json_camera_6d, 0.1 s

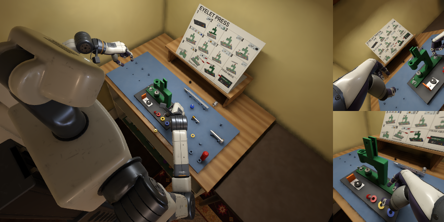R 6 2 1009, -49 15 86, 56 -70 44, 21, tips 15 22 124, 15 72 125, 6 44 74, -10 40 66, -21 39 60. L -204 -253 946, 27 39 88, -89 46 7, 24, tips 15 -20 124, 15 -74 126, 6 -44 74, -10 -40 66, -22 -39 59. Base. Camera 961, 5 -52 -86
{"right": {"position": [0.006, 0.002, 1.009], "rotation": [-0.667, -0.700, -0.256, 0.563, -0.698, 0.443], "gripper": 0.021, "thumb": [0.015, 0.022, 0.124], "index": [0.015, 0.072, 0.125], "middle": [0.006, 0.044, 0.074], "ring": [-0.010, 0.040, 0.066], "little": [-0.021, 0.039, 0.060]}, "left": {"position": [-0.204, -0.253, 0.946], "rotation": [0.380, 0.799, -0.466, -0.885, 0.460, 0.067], "gripper": 0.024, "thumb": [0.015, -0.020, 0.124], "index": [0.015, -0.074, 0.126], "middle": [0.006, -0.044, 0.074], "ring": [-0.010, -0.040, 0.066], "little": [-0.022, -0.039, 0.059]}, "base": [0.000, 0.000, 0.000]}

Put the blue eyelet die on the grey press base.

{"right": {"position": [0.071, -0.019, 1.003], "rotation": [-0.703, -0.686, -0.186, 0.562, -0.697, 0.445], "gripper": 0.022, "thumb": [0.015, 0.022, 0.124], "index": [0.015, 0.072, 0.125], "middle": [0.006, 0.044, 0.074], "ring": [-0.010, 0.040, 0.066], "little": [-0.022, 0.039, 0.059]}, "left": {"position": [-0.204, -0.253, 0.946], "rotation": [0.380, 0.799, -0.466, -0.885, 0.460, 0.067], "gripper": 0.024, "thumb": [0.015, -0.020, 0.124], "index": [0.015, -0.074, 0.126], "middle": [0.006, -0.044, 0.074], "ring": [-0.010, -0.040, 0.066], "little": [-0.021, -0.039, 0.059]}, "base": [0.000, 0.000, 0.000]}
